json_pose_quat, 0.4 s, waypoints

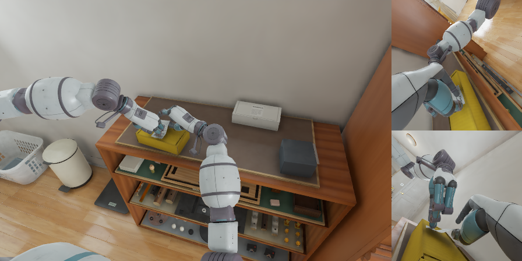R 782 -14 104, 28 79 -54, 17 51 84, 6, tips 22 47 153, 22 90 157, 9 56 79. L 711 9 96, 42 10 -90, -4 100 9, 3, tips 22 -41 153, 24 -75 155, 8 -54 93. Base. Camera 134 -401 715, 69 26 -68, 31 -95 -5
{"right": {"position": [0.782, -0.014, 0.104], "rotation": [0.082, 0.144, 0.866, 0.473], "gripper": 0.006, "thumb": [0.022, 0.047, 0.153], "index": [0.022, 0.090, 0.157], "middle": [0.009, 0.056, 0.079]}, "left": {"position": [0.711, 0.009, 0.096], "rotation": [0.216, -0.012, 0.975, 0.048], "gripper": 0.003, "thumb": [0.022, -0.041, 0.153], "index": [0.024, -0.075, 0.155], "middle": [0.008, -0.054, 0.093]}, "base": [0.000, 0.000, 0.000]}

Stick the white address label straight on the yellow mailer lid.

{"right": {"gripper": 0.005}, "left": {"position": [0.712, 0.008, 0.088], "rotation": [0.212, -0.012, 0.976, 0.048], "index": [0.024, -0.075, 0.154], "middle": [0.008, -0.054, 0.092]}, "base": [-0.001, 0.000, 0.000]}
